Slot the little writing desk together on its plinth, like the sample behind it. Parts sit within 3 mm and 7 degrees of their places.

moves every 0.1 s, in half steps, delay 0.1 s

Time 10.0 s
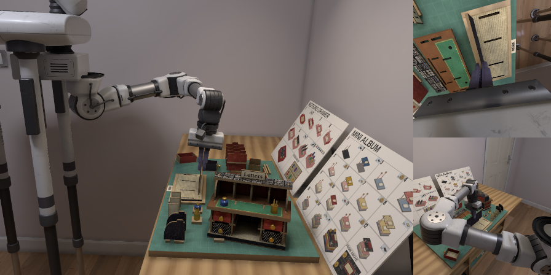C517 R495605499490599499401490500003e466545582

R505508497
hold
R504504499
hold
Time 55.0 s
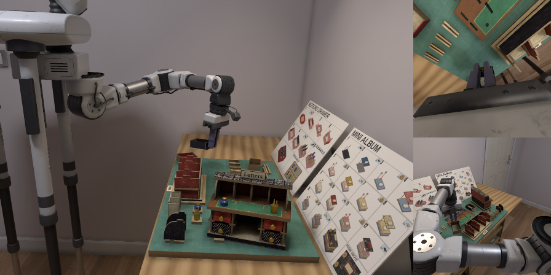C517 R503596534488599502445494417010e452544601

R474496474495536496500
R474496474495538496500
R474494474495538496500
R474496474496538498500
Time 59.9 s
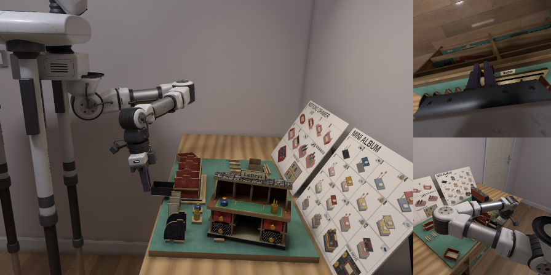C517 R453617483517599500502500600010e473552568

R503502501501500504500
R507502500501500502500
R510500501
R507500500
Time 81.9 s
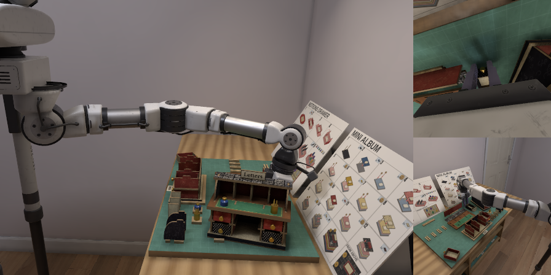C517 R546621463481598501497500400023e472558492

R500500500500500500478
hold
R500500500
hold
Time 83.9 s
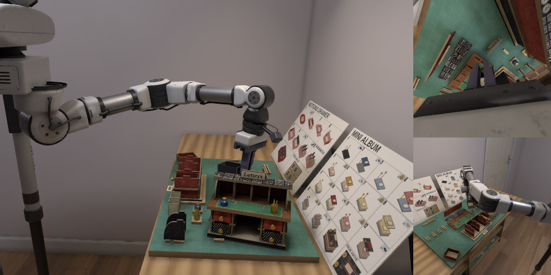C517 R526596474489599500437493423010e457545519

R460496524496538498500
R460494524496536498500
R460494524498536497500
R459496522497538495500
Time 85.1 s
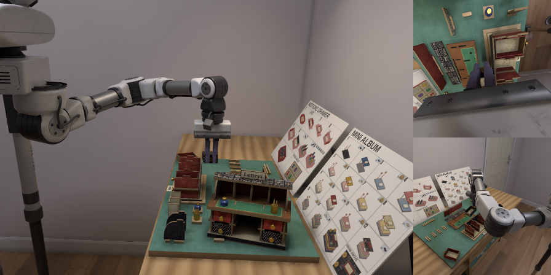C517 R501593488500600501400500496010e431547542

R460496524499538496500e456516524
R462496523499538496500e456520524
R461496521501538497500
R459494522502538496500e453500519
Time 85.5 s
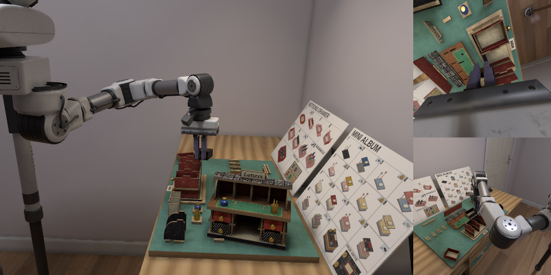C517 R492592493503600500403503524010e422550547

R459496522502538496500e444478517
R460494524502538496500e442478517
R459494522502538496500e443494516
R459496522502538496500
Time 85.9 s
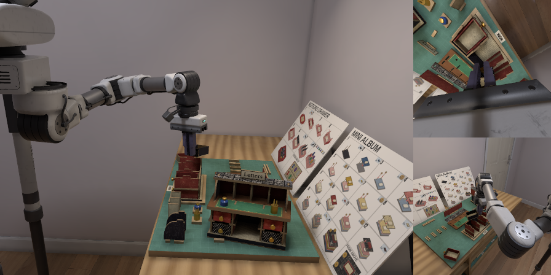C517 R484591498507600500414506550010e411548551

R462496523502538496500
R462494523502538496500
R459496522505538497500
R459496522505538497500
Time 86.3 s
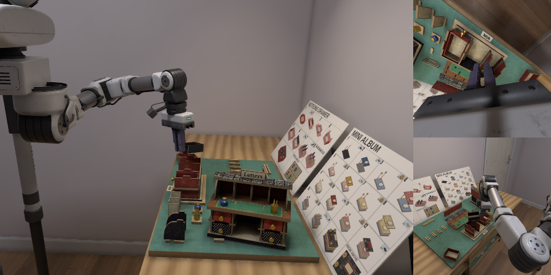C517 R475590502510599500432507573010e399550554

R460496524505536497500
R460494524504536495500
R459494522504538495500e436500501
R459496522505538497500e430482499
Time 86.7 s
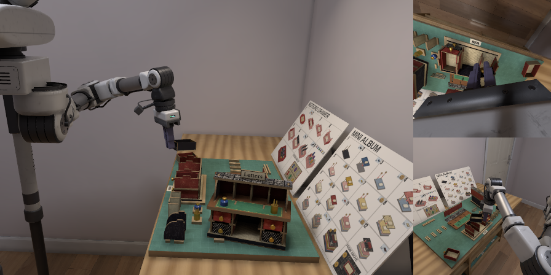C517 R467589507514599500454507589010e388554555

R460496524507538496500
R462500523507538496500
R462508523507536496500
R463538520507534496500
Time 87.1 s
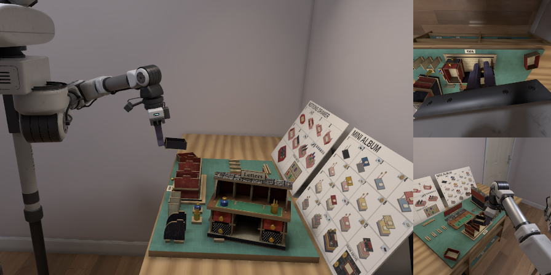C517 R458588512517599500481503598010e374554555

R467566519505532497500
R479584512503522498500
R490584507502510499500
R497574502
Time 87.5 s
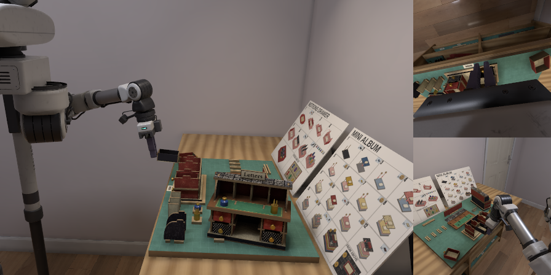C517 R453602515519598499500501600010e363566552

R498560501
R500546500
R500534500
R500518500
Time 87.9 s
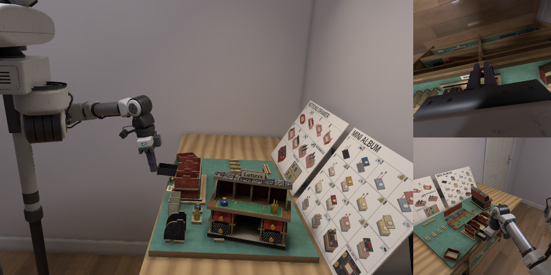C517 R452615515519598499500501600010e360573551

R500506500
hold
hold
R498504497502500492500
R497506495502498484500
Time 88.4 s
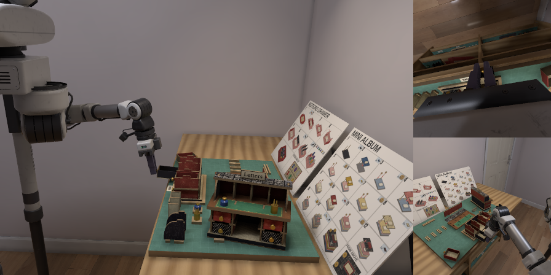C517 R452616515519598500500500600010e359574550

R501504497
R504504499
R506504501499500506500
R503502501499500510500
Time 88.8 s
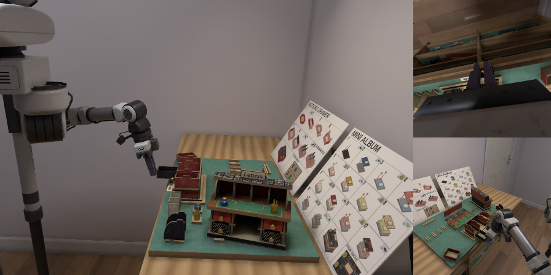C517 R452617515526597501499500600010e355577548

R500500500501500509500
R502500499
R507500500
R510500501
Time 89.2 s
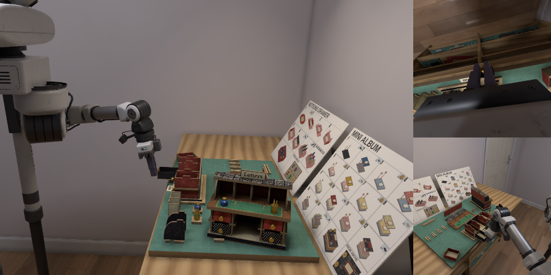C517 R453617515521598501499499600010e359575550

R507500500
hold
hold
R510500501498500501500
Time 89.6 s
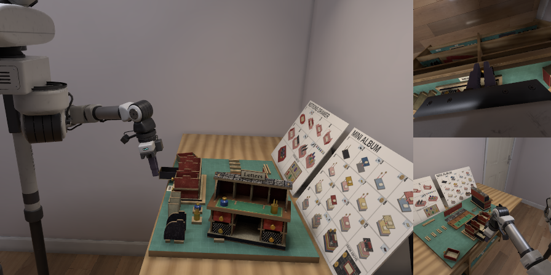C517 R454617515521598501499499600010e361575551

R523500499499500503500e530504509
R536500500
R545500499
R550498500
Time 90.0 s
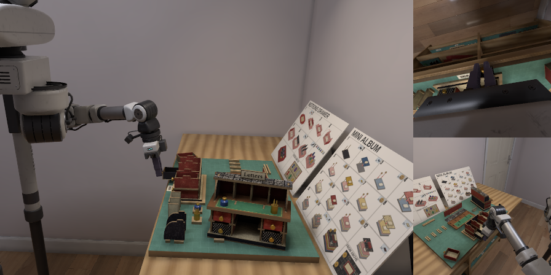C517 R459617515520598500499500600010e366575552

R549498499
R542500499
R532500498
R522500500499500498500
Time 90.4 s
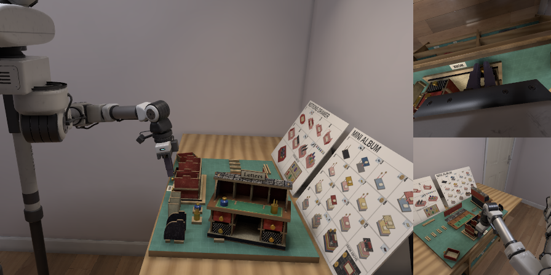C517 R469617515520598500499500600010e377574554

R510500501
hold
R502500499
hold
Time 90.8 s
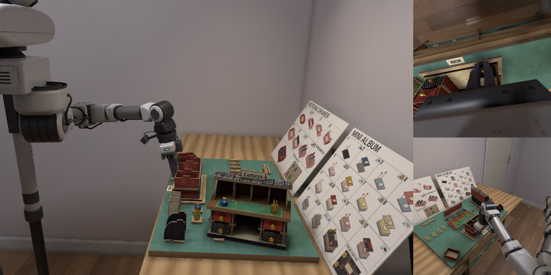C517 R471617515520598500499500600010e380574554

hold
R498500501500500500510
hold
R500500500
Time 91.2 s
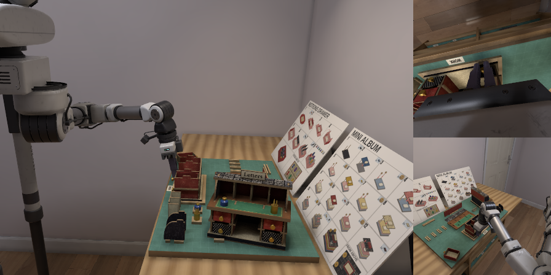C517 R472617515520598500499500600010e380574554

hold
R500498500
R500488500
R500472500
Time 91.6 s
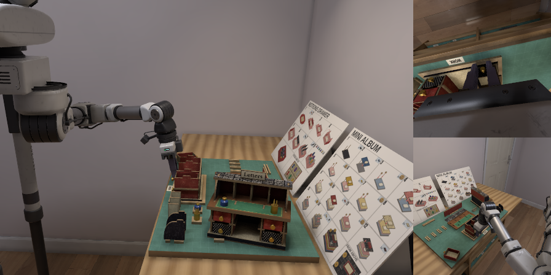C517 R472617515520598500499500600020e380574554

R500448500e511480502
R501424502
R502408511500498500500
R508410523501494502500
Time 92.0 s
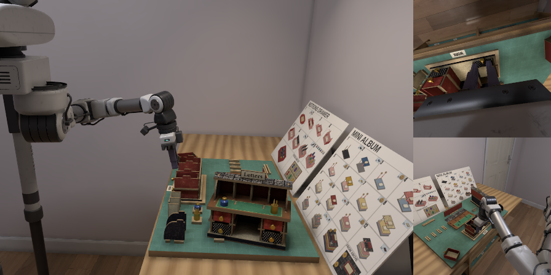C517 R472607515520598500499500600020e381569555

R519448554499490503500
R531494583498484504503
R533524598498480504500
R533532598501480504500
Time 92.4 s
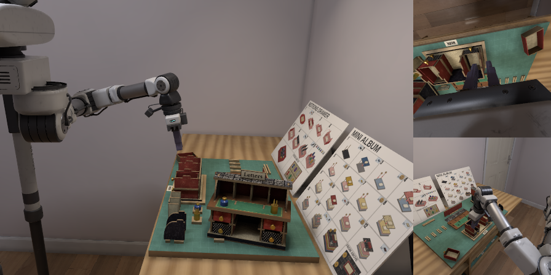C517 R475595525519598501492501600020e383562555

R533536598501480504500
R533538598501480504500
R533538598501480504500e523514499
R534538595499482503500e528514498
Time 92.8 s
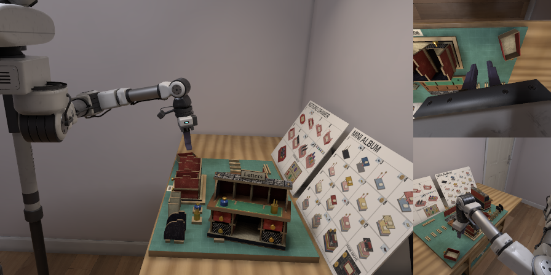C517 R482602546515599502478501597023e386563555

R532538589499482503500e532512498
R527538578502484503500
R518534553504490502500
R509526528
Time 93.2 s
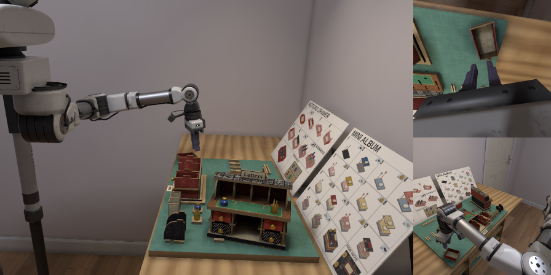C517 R488610564511599503465501594023e393565555

R504516509502498499500
hold
R500502500500500500500
hold
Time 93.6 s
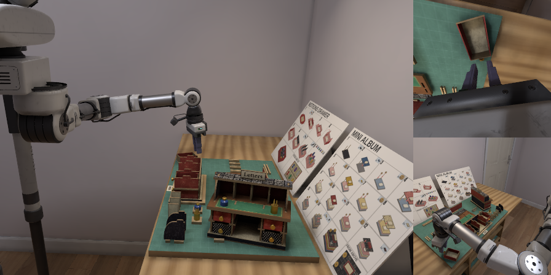C517 R489614568511599505463500593023e394567555

R500502500
R502512499498500501500
R500526500
R500532500498500504500
R500530500
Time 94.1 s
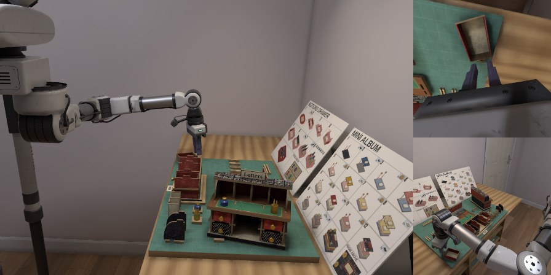C517 R489616568511599504463500593023e394568555

R500518500499500503500
hold
hold
R500500500500500500478
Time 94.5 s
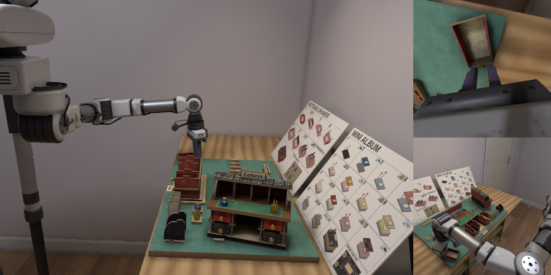C517 R489620568509600503463500593023e395569554

hold
hold
hold
hold
hold
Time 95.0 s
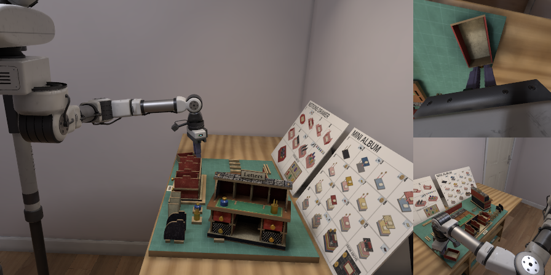C517 R489620568509600503463500593010e395569554

R500498500
R500486500
R500470500
R499446496500496500500
R497426492500490500500
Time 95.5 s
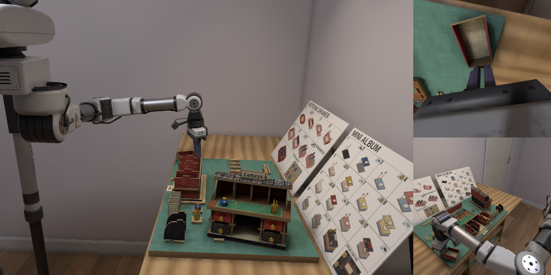C517 R489617568509600503463500593010e395568555

R496424486498478501500
R491436479497468502500e502476503
R491460475496464501500
R491482475496464501500
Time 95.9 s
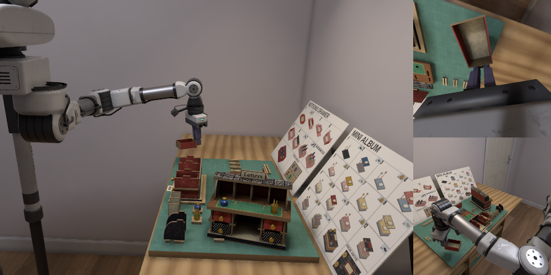C517 R488603565508600503450501587010e396561555

R492494477497464502500
R492496477497464502500
R491496475497462502500
R491496475497462502500
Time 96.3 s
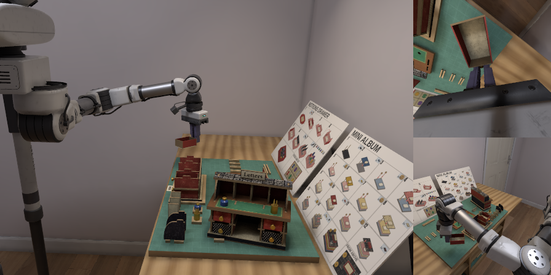C517 R487600560506600503429502570010e395560555

R491494475497464502500
R491494475497464502500
R491496475498464501500e493464500
R491496475498464501500
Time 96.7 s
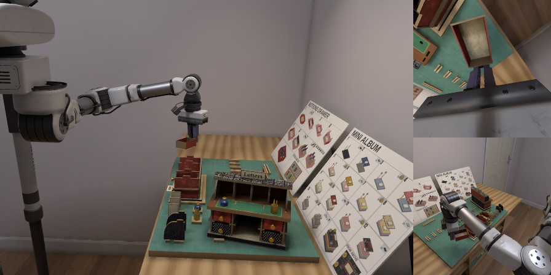C517 R485599555504600502412502548010e394559555

R491494475498462501500
R491496475497462502500
R492494477497464502500
R491494475498464501500
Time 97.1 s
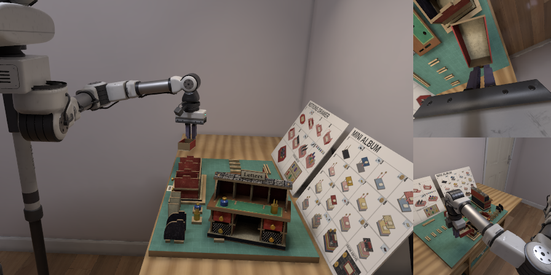C517 R483598549502600502403502522010e393554555

R491494475499464503500
R491496475499462503500
R491496475499462503500
R491496475499464503500e496476498
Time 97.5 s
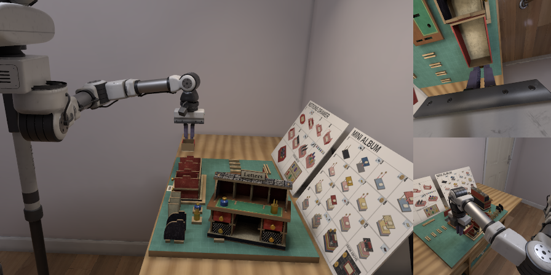C517 R481597544500600502400500495010e393553555

R491494475498464501500e497458495
R491494475498462501500
R491494475501462502500
R491496475501464502500
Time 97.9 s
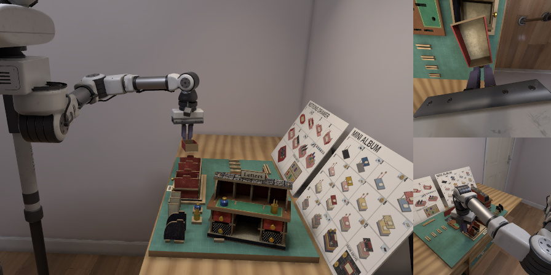C517 R479595539498600501405499468010e392547554

R492494477499464503500
R492494477499464503500
R491496475501462502500
R491496475501462502500
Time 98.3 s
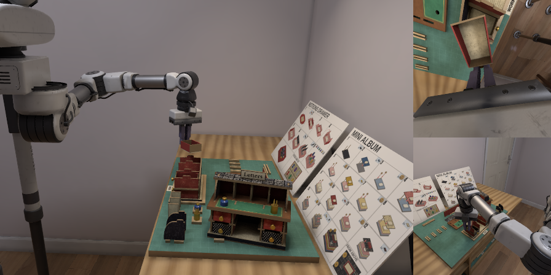C517 R477594534496600501417497444010e392544554

R491494475501464502500
R491494475501464502500
R491494475501464502500
R491494475501462502500
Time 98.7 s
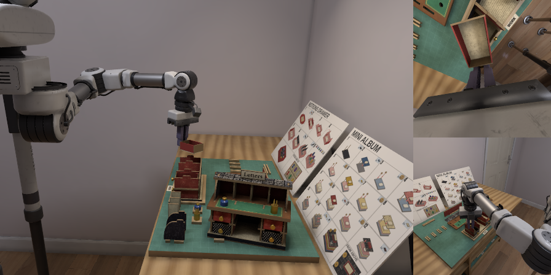C517 R475593528495600501435498424010e392541553

R491494475501462502500
R491496475502464503500
R492496477502464503500
R492496477502464503500
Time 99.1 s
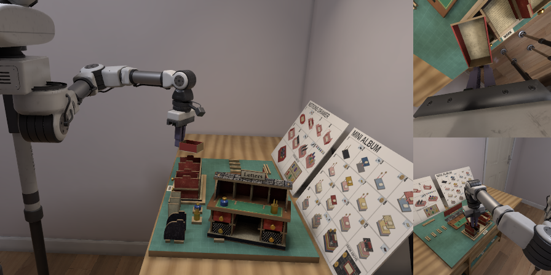C517 R473592523493600501458498409010e393538552

R491496475501464502500
R491500475501464502500
R492508477502466503500
R493520478502470503500
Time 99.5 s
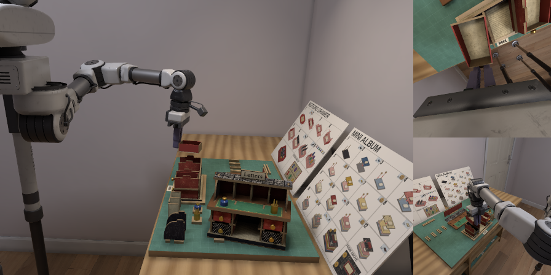C517 R472592518491600500484499401010e393534551

R496526486503480501500
R498528494
R500518500500498500500
hold
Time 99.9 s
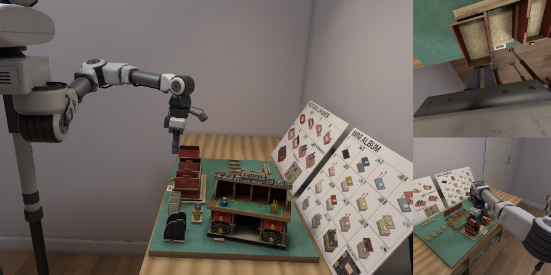C517 R471597515490599500499500400010e394534551

hold
hold
R500498500
R503498501499498498500
R503500501
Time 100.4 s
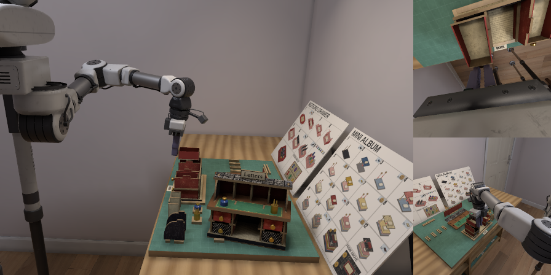C517 R471597515490599500499500400010e394534551

R502506499
R500512500
R500518500
R500526500
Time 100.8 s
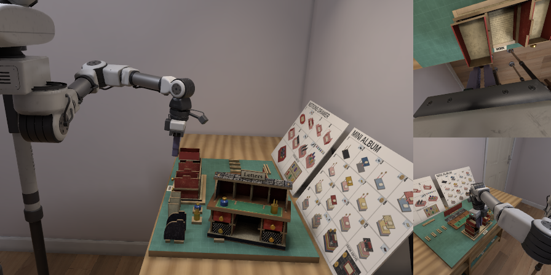C517 R471598515490600499500500400010e394535552

R500532500
R500532500
R502528499
R502522499
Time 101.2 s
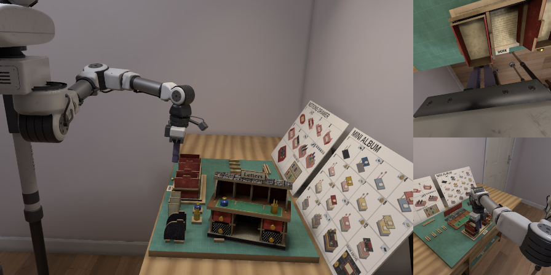C517 R471605515490600500500500400010e395538552

R500516500
hold
R500502500
hold
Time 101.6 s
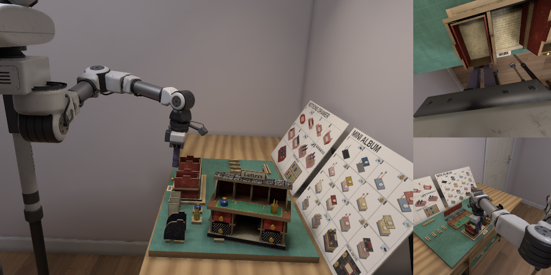C517 R471608515490600500500500400010e396540553

hold
R500500500500500500510
R500500500500500500508
hold
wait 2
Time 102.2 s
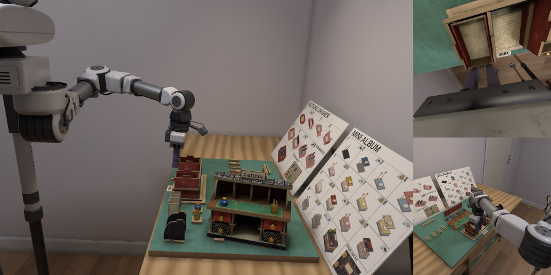C517 R471608515490600500500500400020e396540553

hold
R500494500
R500482500
R504462499500504500504
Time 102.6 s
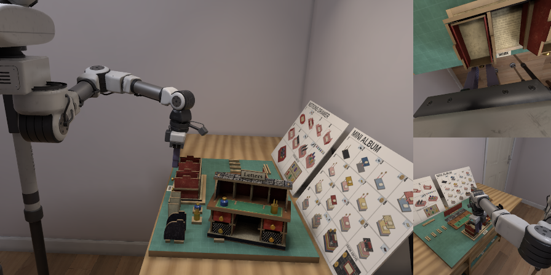C517 R471608515490600500500500400018e396539553

R511440498500512500500
R523436495497522499512
R531454492496530498500
R537478490496534498508
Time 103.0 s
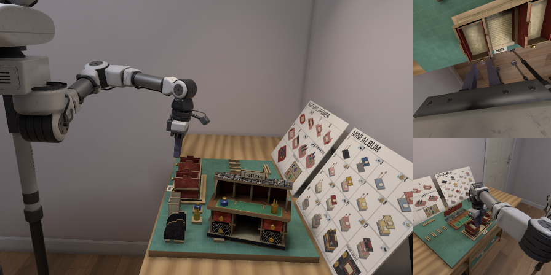C517 R474597514491600500492499400029e397535551

R538494489499536498500
R539502491498536497508
R539506491498536497500
R537506490496536498508
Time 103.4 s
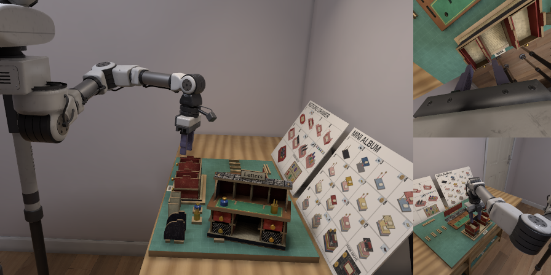C517 R482594512492600500467497406045e404536550

R537504490498536497500
R537504490498536497508
R539504491499536498500
R538506489499536498508
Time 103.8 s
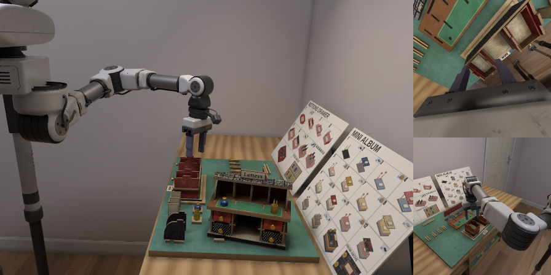C517 R490595510494600500443496418061e412539549

R538506489498536497500
R537504490498536497508
R538504492498536497500
R538506489499536498508
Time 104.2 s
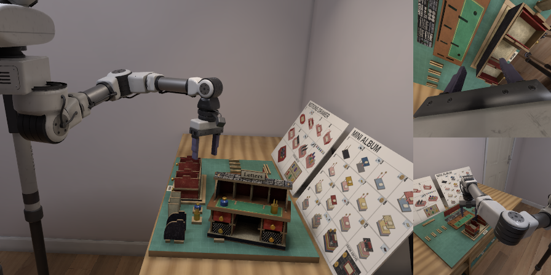C517 R498596508496600499423496436077e419542547

R538506489501536497500
R537504490499536496508
R538504492498536497500
R539504491499536498508
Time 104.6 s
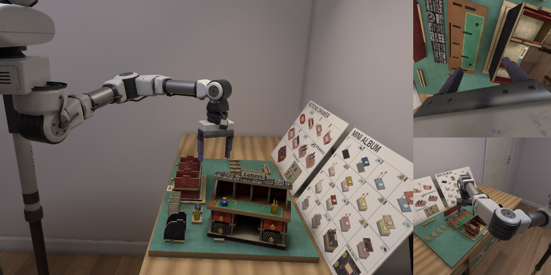C517 R506598506497600500409497459093e426544544

R538508489501536497500
R538520489501536497508
R537538490501536497500
R532558494501530497500
